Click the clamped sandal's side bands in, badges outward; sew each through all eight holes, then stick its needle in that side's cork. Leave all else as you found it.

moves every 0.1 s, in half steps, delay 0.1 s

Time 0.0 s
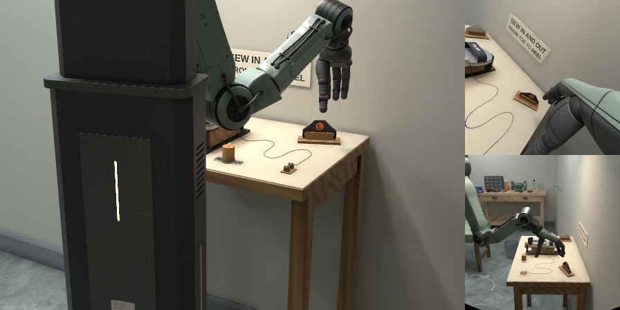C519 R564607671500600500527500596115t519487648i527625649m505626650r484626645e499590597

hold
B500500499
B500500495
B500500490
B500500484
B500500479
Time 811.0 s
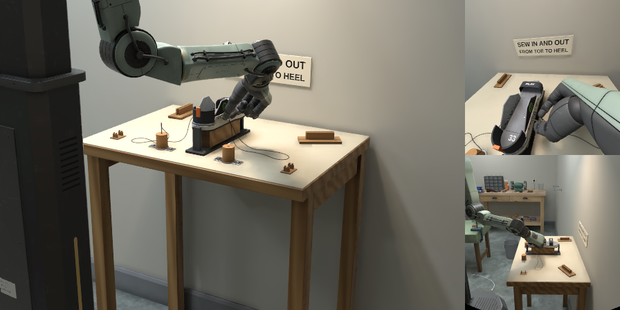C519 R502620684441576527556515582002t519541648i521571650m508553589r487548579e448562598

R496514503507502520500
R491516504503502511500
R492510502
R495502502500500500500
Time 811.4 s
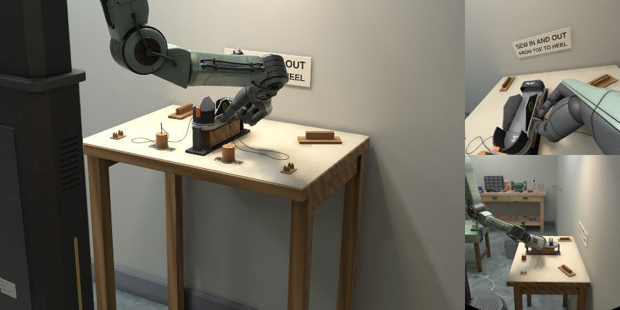C519 R501623685432567530554518582002t519541648i521571650m508553589r487548579e453561600

hold
hold
hold
hold
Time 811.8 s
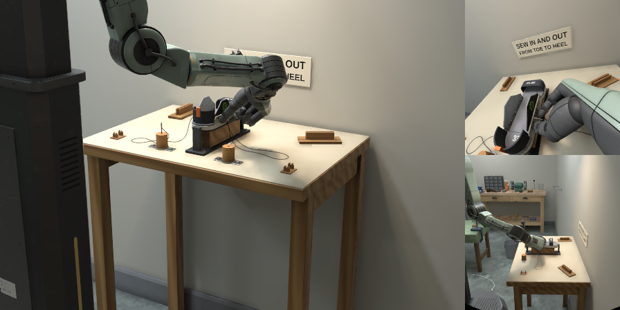C519 R500623685432567530554518582002t519541648i521571650m508553589r487548579e453561600

R502500501
R503500499
hold
hold
Rt500501500i500499500
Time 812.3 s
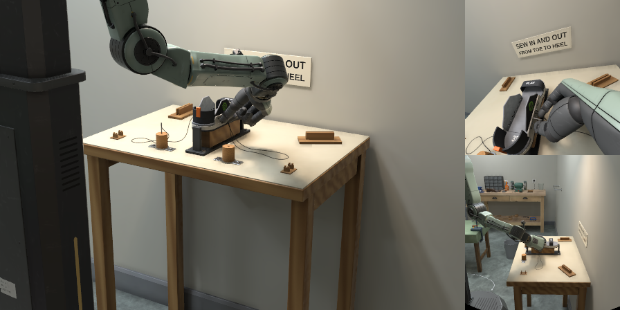C519 R500623685432567530554518582002t519541648i521571650m508553589r487548579e453561600

Rt500504500i500495500
hold
Rt500504500i501495500
Rt500503500i501495500
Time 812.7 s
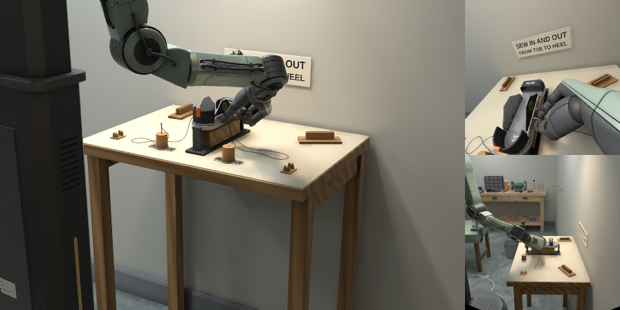C519 R500623685432567530554518582000t520544648i522568650m508553589r487548579e453561600

Rt500503500i501495500
Rt500499500i500498500
Rt500504499i500494498m500500499r500500499
Rt500506499i501492498m500500496r500500497
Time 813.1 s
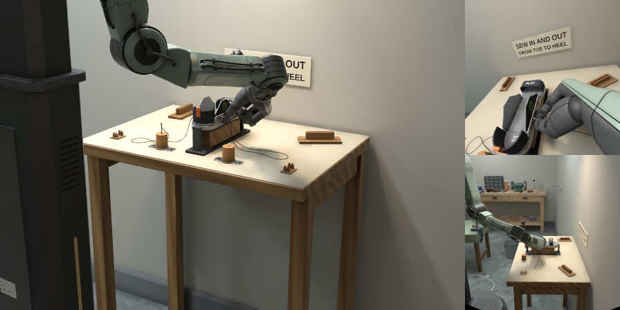C519 R501623685432567530554518582000t520544649i522564651m508553589r487548579e453561600

Rt500508498r500500496
Ri501494498m500500496
Rt500508498m500500496r500500497
Rm500500496r500501497
